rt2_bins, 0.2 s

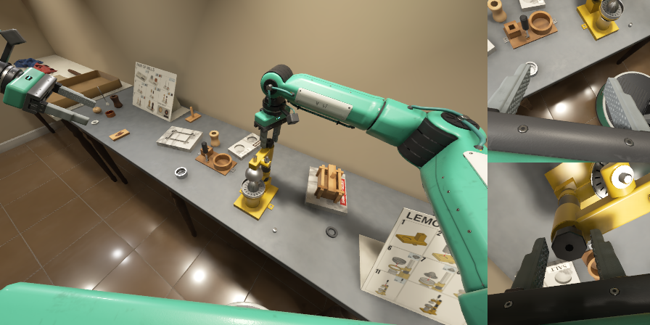R 645 -35 288, 0 0 -100, -67 74 0, 46. L 527 458 449, 31 -65 -69, -90 -43 0, 80. Base. Camera 136 10 700, 69 6 -72, 9 -100 0

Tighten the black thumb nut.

0 128 128 128 128 128 128 149 128 128 128 128 128 128 69 128 128 128
